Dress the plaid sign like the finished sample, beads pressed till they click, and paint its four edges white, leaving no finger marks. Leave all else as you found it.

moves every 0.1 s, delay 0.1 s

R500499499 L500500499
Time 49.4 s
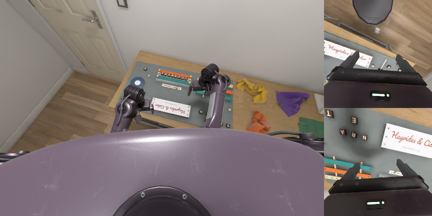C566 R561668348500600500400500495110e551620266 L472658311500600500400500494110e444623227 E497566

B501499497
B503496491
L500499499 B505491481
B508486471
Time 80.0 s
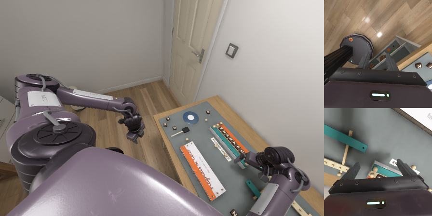C550 R617673286500600500417500555110e560624226 L464671327499600500546501589047e403561317 E533550

E423500
E394500
L501499499 E377500
E375500
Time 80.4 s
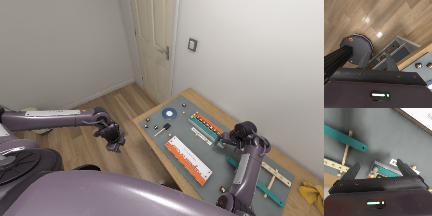C550 R592673322500600500403500524110e558624245 L434671309499600499514501599047e380561279 E514550

E390500
E420500
hold
hold
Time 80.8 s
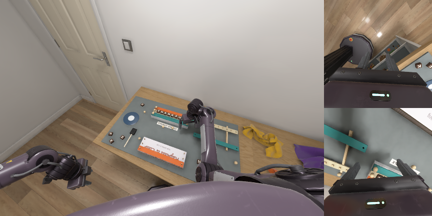C550 R544673352500600500402500479110e546624269 L407671272499600499469501595047e371561221 E488550

hold
hold
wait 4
R500498502501500500500
R498495507503501500500
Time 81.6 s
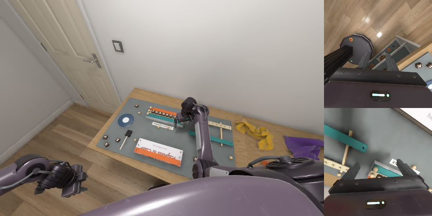C550 R539673354500600500403500476110e545624271 L405671268499600499465501594047e372561216 E486550

R496491514506502501500
R493488519508503502500
R489484523510504502500
R486480527512504503500e513496516
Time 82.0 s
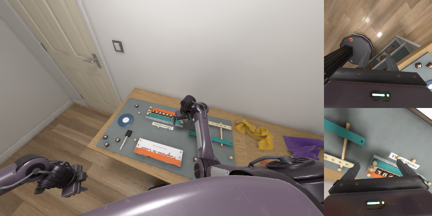C550 R537670360499600508402501478110e547624273 L405671268499600499465501594047e372561216 E486550

R482478530513504504500e515494519
R478476530513504506500e518493518
R475474528514504507500e520492518
R472474525513504509500e522491519
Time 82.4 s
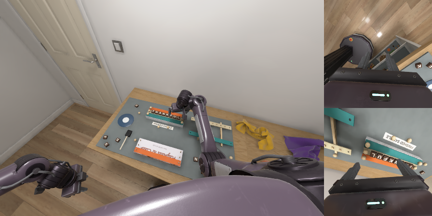C550 R528660373495596526401499485110e554622279 L405671268499600499465501594047e372561216 E486550

R470475521511503511500e523489520
R469477516510501511500e525486521
R470481509508499510500e528483521
R474484503506496509500e528480522
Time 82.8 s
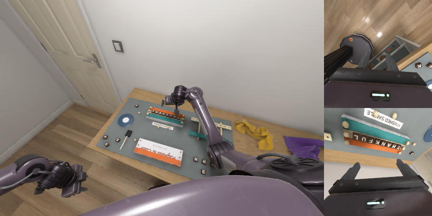C550 R515650382483589543402487488110e564617287 L405671268499600499465501594047e372561216 E486550

R480487499504492506500e529477522
R489490497504487500500e529473523
R500491497505483494500e530468522
R512493497506480489500e530465520
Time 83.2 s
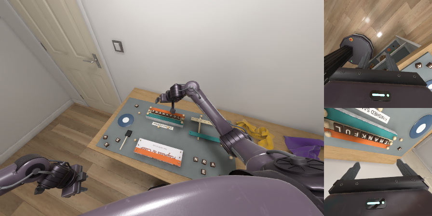C550 R505644383472584547405482476110e576607297 L405671268499600499465501594047e372561216 E486550

R524495497506477484500e530462517
R536497498506476481500e530459514
R546499498505477479500e530458509
R555502495502479479500e529460503
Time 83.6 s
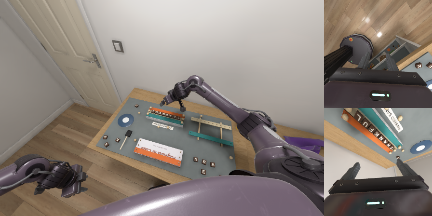C550 R514642382476585546417506445110e591591303 L405671268499600499465501594047e372561216 E486550

R562503491499481480500e528461498
R567505487497483481500e526463494
R570506483495486483500e526465489
R570507479493489485500e525469485
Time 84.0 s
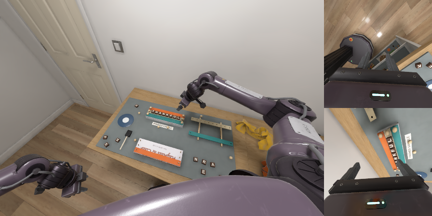C550 R541644379490591541443528423110e604573302 L405671268499600499465501594047e371561216 E486550

R568507474491490487500e523474482
R565507469490492490500e520479480
R559507465490494493500e518484478
R553508463490495495500e516487478
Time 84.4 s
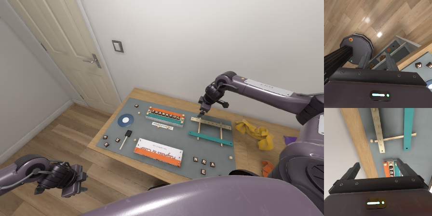C550 R570647368503596529461527412110e615561293 L405671268499600499465501594047e371561216 E486550

R545508462490496497500e514489479
R537508462490497499500e513491480
R530508463491498501500e510495481
R523508465492499502500e509498482
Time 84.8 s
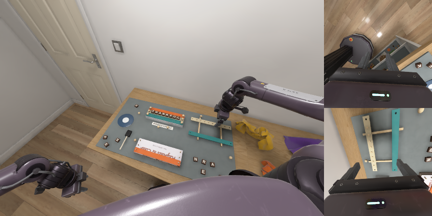C550 R591651352506599514468515406110e622556283 L405671268499600499465501594047e371562216 E486550

R518507468493499502500e507498484
R513506473494499502500
R509505478496499502500
R506504482497499502500
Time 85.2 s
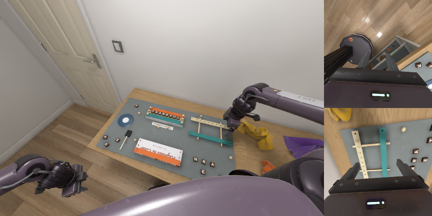C550 R599655339502600504470504405110e625555274 L405671269499600499465501594047e371562217 E486550

R503502488497500502500
R501501494
hold
hold
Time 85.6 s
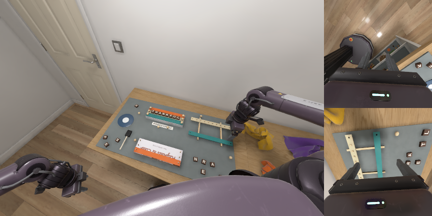C550 R601656334500600500470500405110e626555272 L405671269499600499465501594047e371562217 E486550

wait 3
R500498498
hold
hold
R498511499500500500460
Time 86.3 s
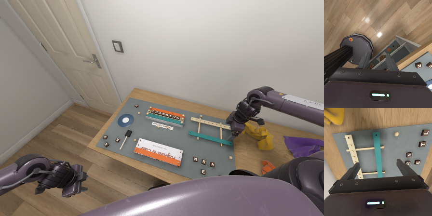C550 R601656333500600500470500405110e626555271 L405671269499600499465501594047e371562216 E486550

R497526499500500500460
R496541500501500500460
R495550501
R495549500501500499460
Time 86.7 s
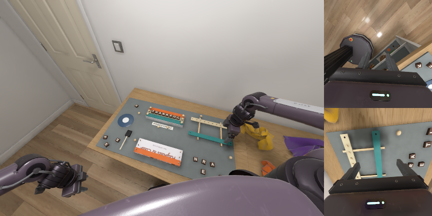C550 R600667333500600500470500405103e625556276 L405671269499600499465501594047e371562217 E486550

R496541500500500499460
R498525499500500500472
R499511498
R500502499501500500500
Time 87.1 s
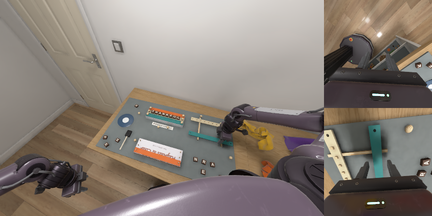C550 R598685333500600499470500405047e620562285 L405671268499600499465501594047e371562216 E486550

hold
hold
hold
hold
hold
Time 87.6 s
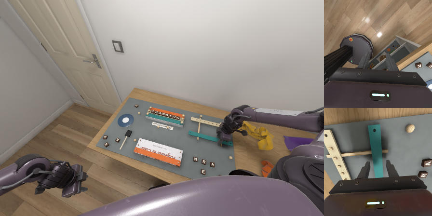C550 R599685334500600500470500405047e620562285 L405671269499600499465501594047e371562216 E486550

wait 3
R500505499
R500510500
R500511499
R500509499
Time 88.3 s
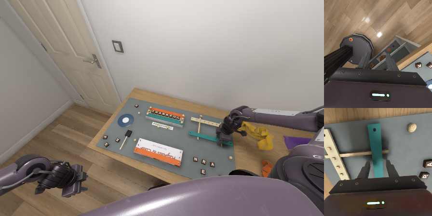C550 R598688334500600500470500405047e619563287 L405671269499600499465501594047e371562216 E486550

R500505499
hold
hold
R500499499500500500460
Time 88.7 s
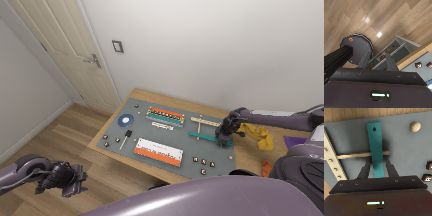C550 R598690334500600500470500405047e618565288 L405671269499600499465501594047e371562216 E486550

R500499499500500500460
R499499499500500500460
hold
hold
R500499499500500500468
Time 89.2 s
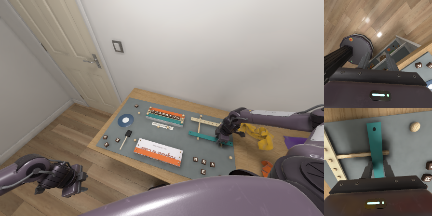C550 R598690334500600500470500405030e618565288 L405671269499600499465501594047e371562216 E486550

hold
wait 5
R500492499
R498485499
R487481497
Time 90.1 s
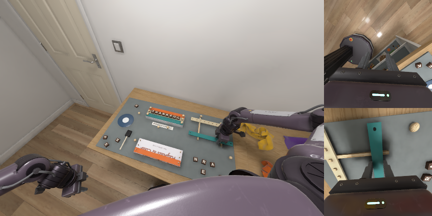C550 R598689334500600500470500405030e619564287 L405671268499600499465501594047e371562216 E486550

R473481494
R456486491e495498509
R441492489e489502518
R435495488500499500500e483508524
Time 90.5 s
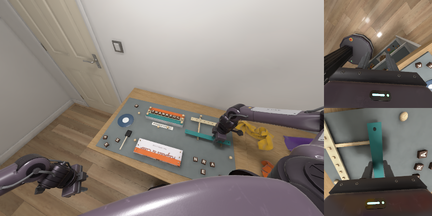C550 R587682332500600500470500405030e619562287 L405671269499600499465501594047e371562217 E486550

R435496487e480509526
R436495487e475510529
R436495487e470513530
R436495487500499501500e465512531
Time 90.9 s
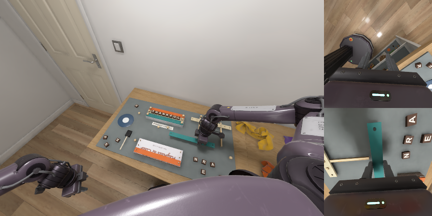C550 R559680326500600500471500404030e611565298 L405671269499600499465501594047e371562216 E486550

R436495487
R436494488500499500500
R437495487
R443497489
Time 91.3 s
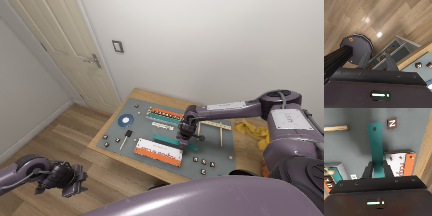C550 R530678321500600500472500404030e594571311 L405671268499600499465501594047e371562216 E486550

R454500491e457510515
R473504493
R492506497
R501505499
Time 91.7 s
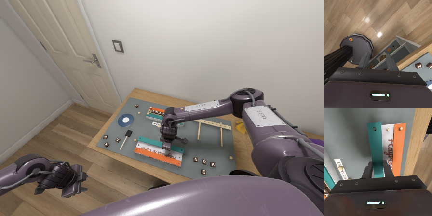C550 R510678317501600500472500404030e577576317 L406671268500600499465501594047e372561216 E486550

hold
hold
hold
hold
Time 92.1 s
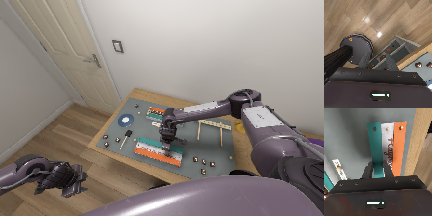C550 R510679317500600500472500404030e576577317 L405671268499600499465501594047e371561216 E486550

hold
R502499500
hold
hold
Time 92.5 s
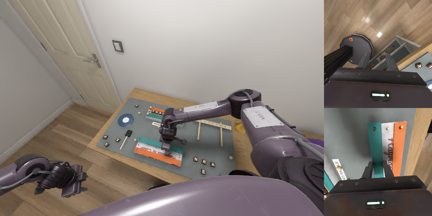C550 R510679317500600500472500404030e576577317 L406671268499600499465501594047e372561216 E486550

hold
R501500500
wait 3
R501500499
R500501500
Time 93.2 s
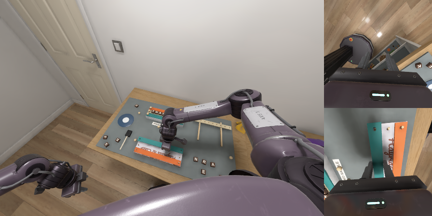C550 R510679318500600500472500404030e576577317 L405671268499600499465501594047e372561216 E486550

hold
hold
hold
hold
hold
